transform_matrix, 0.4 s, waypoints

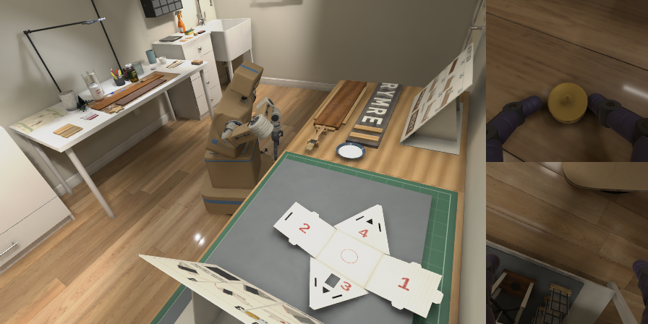R 344 -224 581, -1 0 -100, 0 100 0, 126, tips 0 -74 146, 0 74 147. L 208 369 15, 69 6 -72, 9 -100 0, 44, tips 0 28 146, 0 -33 148. Base. Camera 512 -1509 1529, -23 76 -61, 97 18 -14
right matrix: -1.000 0.001 -0.010 0.344 0.001 1.000 0.003 -0.224 0.010 0.003 -1.000 0.581; gripper: 0.126; thumb: 0.000 -0.074 0.146; index: 0.000 0.074 0.147
left matrix: 0.716 0.089 0.692 0.208 0.061 -0.996 0.065 0.369 0.695 -0.004 -0.719 0.015; gripper: 0.044; thumb: 0.000 0.028 0.146; index: 0.000 -0.033 0.148
base: 0.000 0.000 0.000

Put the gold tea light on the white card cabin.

right matrix: -1.000 0.001 -0.010 0.344 0.001 1.000 0.003 -0.223 0.010 0.003 -1.000 0.580
left matrix: 0.721 0.089 0.687 0.209 0.065 -0.996 0.061 0.367 0.690 0.001 -0.724 0.014; gripper: 0.019; thumb: 0.000 0.019 0.145; index: 0.000 -0.019 0.144
